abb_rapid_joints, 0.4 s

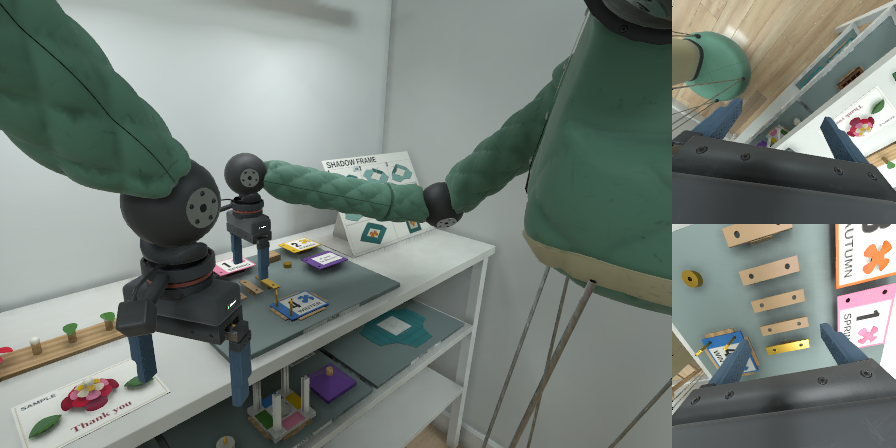R joints 42 17 -57 96 44 -104 159, 718 42 78, 0 0 -100, 99 -17 0, 97. L joints -52 125 6 139 60 -41 14, 432 374 136, 0 -1 -100, 93 36 0, 110. Torso joints 870. Base. Camera 93 570 442, 56 -77 -31, -80 -60 3
T_ROB_R: MoveAbsJ [41.9,17.0,-57.4,96.2,44.4,-104.2,159.1], vmax, fine, tool0;
T_ROB_R: g_MoveTo 96.6;
T_ROB_L: MoveAbsJ [-52.3,125.4,6.0,139.1,59.9,-41.3,13.6], vmax, fine, tool0;
T_ROB_L: g_MoveTo 110.0;
Set_torso [870.4];
Set_base [0.0,0.0,0.0];

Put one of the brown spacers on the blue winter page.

T_ROB_R: MoveAbsJ [41.0,16.9,-57.8,95.0,43.3,-102.6,158.4], vmax, fine, tool0;
T_ROB_L: MoveAbsJ [-52.3,125.5,6.1,139.0,60.0,-41.3,13.6], vmax, fine, tool0;
